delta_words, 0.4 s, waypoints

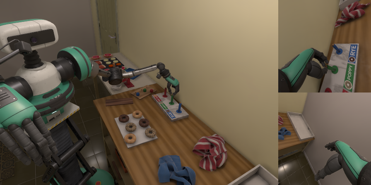R -231 304 268, 0 100 0, 85 0 -53, 96, tips 15 -12 123, 21 106 124, 4 106 125, -13 107 122, -28 104 102. L 248 718 1080, 2 100 2, -92 1 39, 7, tips 10 -37 123, 25 -60 125, 7 -57 125, -10 -43 56, -22 -42 51. Base. Camera 841, 0 55 83, 100 0 0

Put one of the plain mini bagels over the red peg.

R left 1 near 1 L left 81 up 12 near 44 ccw 1 tipleft 1 open 34t504521502i499482501m500479501r500501504l500501504
